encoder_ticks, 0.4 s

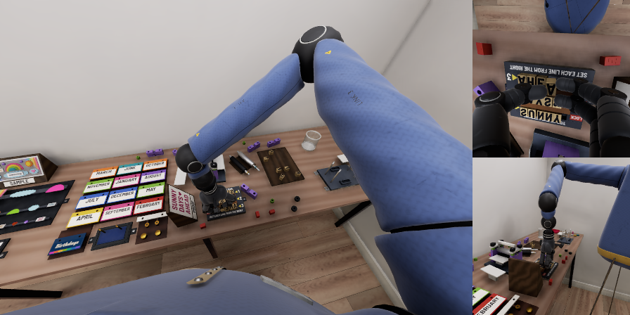R joints 101 -10 -118 120 -69 -3 104, 435 139 54, 7 -16 -98, -38 91 -17, 12, tips 0 -18 158, 15 16 160, -15 16 160. Torso joints 807. Base. Camera 135 13 754, 66 12 -74, 18 -98 0
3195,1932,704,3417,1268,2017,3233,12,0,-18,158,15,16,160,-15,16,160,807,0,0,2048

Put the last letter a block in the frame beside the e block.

3186,1930,696,3410,1270,2008,3228,0,0,-16,157,15,13,159,-15,13,159,807,0,0,2048
